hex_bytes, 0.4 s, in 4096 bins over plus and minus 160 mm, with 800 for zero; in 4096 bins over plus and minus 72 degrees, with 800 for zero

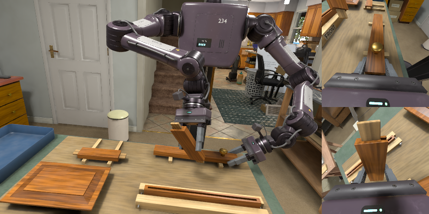R 111 337 531, -8 83 -56, -76 31 57, 49. L 298 460 650, -81 58 11, 13 0 99, 49. Base. Camera 495, 2 36 93, 100 -5 0

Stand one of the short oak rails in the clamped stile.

75C3A087D85F90B68DA5E7FD8007FD800800800A59800800800
